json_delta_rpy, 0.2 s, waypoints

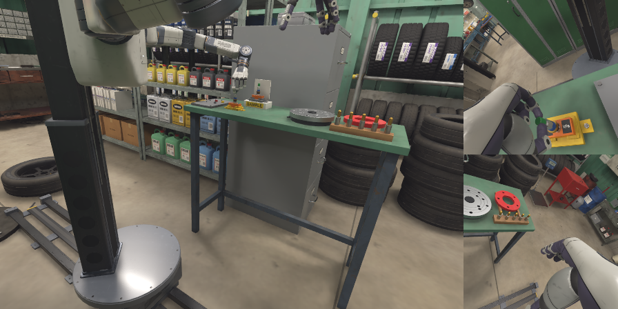R 556 -286 1214, 0 0 -100, 100 0 0, 96, tips 15 -12 123, 21 106 124, 4 106 125, -13 107 122, -28 104 102. L 540 324 962, 0 -1 -100, 44 90 -1, 2, tips 18 -34 106, 19 -58 108, 7 -45 63, -10 -42 56, -22 -42 51. Base. Camera 230 -903 1129, 22 90 -38, 97 -22 5

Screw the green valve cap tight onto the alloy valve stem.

{"right": {"position": {"x": -0.2, "y": 0.0, "z": -0.4}}, "left": {"position": {"x": -0.5, "y": -0.4, "z": 0.0}, "rotation": {"roll": 0.5, "pitch": 0.0, "yaw": -30.5}, "grip": 0.00, "thumb": {"thumb_x": 0.6, "thumb_y": -3.8, "thumb_z": -1.8}, "index": {"index_x": 0.8, "index_y": 5.1, "index_z": -2.6}, "middle": {"middle_x": 0.0, "middle_y": 0.5, "middle_z": 0.6}, "ring": {"ring_x": -0.1, "ring_y": 0.1, "ring_z": 0.1}, "little": {"little_x": 0.8, "little_y": 1.2, "little_z": 1.2}}, "base": {"forward": 0.2, "left": -0.2, "turn_left": 0.0}}
